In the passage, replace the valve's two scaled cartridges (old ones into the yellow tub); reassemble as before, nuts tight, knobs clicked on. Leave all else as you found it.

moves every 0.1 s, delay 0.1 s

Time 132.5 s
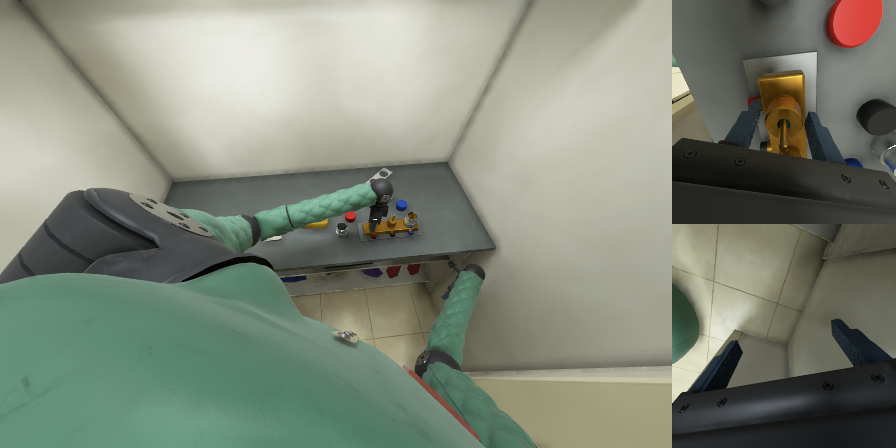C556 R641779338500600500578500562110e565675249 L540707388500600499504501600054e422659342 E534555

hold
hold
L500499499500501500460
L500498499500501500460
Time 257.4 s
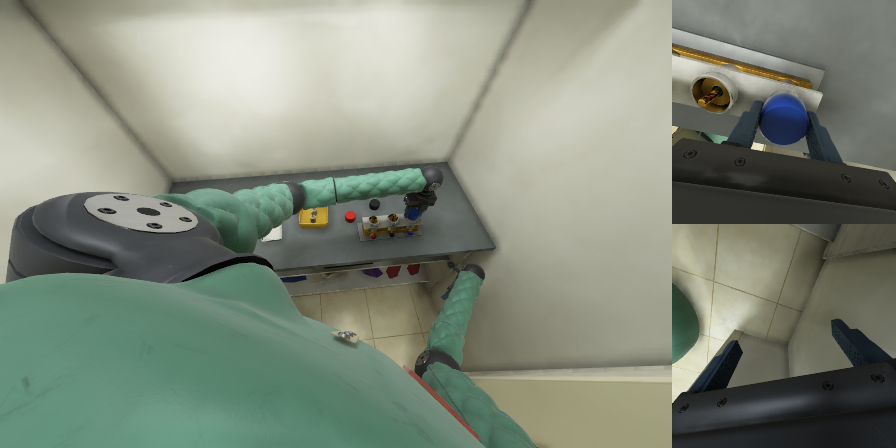C556 R641779339500600500578500562110e565675250 L582697394500600500599500514051e459640369 E534555

L500507498
L500501498
L500498498
L500495498
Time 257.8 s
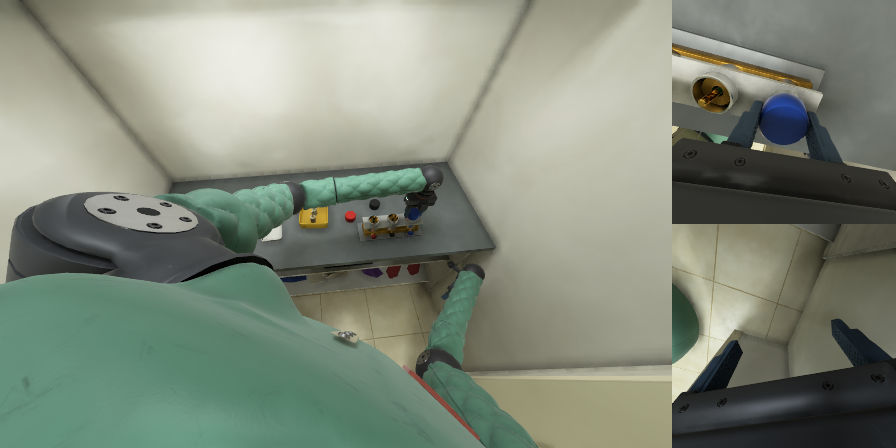C556 R641779338500600500578500562110e565675250 L581696394499600500599501514051e458640369 E534555

hold
hold
hold
hold
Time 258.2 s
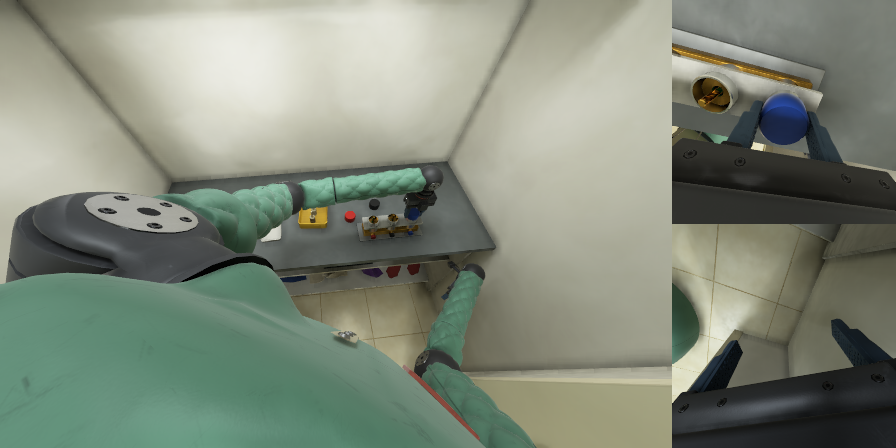C556 R641779337500600500578500562110e564675248 L581696393500600500599500514051e457640368 E534555

L501496498
L501497498
L501498498
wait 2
L501498499500500500521
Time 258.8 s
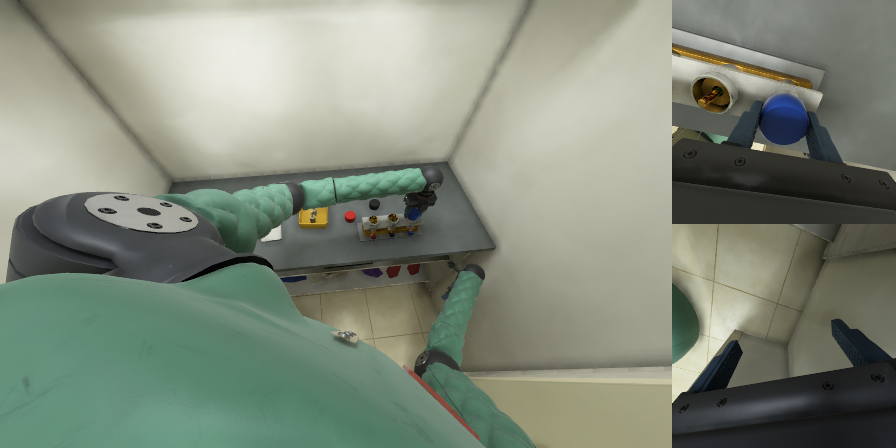C556 R641779338500600500578500562110e564675248 L581696393500600500599500514051e457640368 E534555

hold
hold
L499499498
L499490498
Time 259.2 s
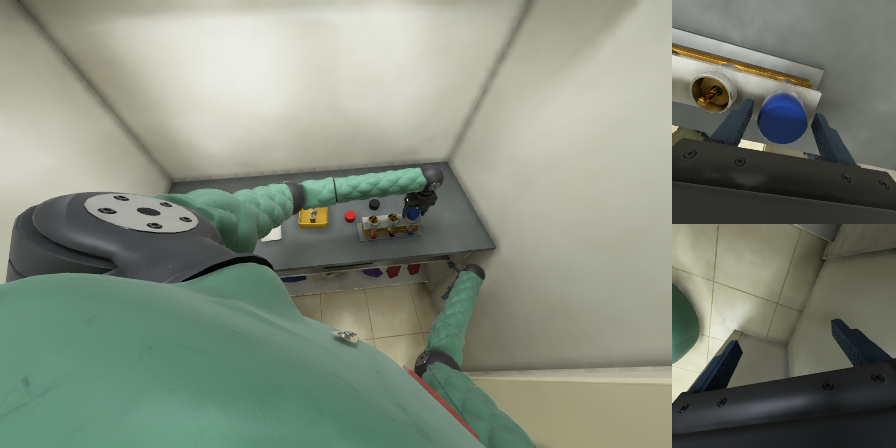C556 R641779338500600500578500562110e564675248 L581696393500600499599500514072e457640368 E534555

L500475499e504491507
L498465502e502487511
L492466506
L482478514
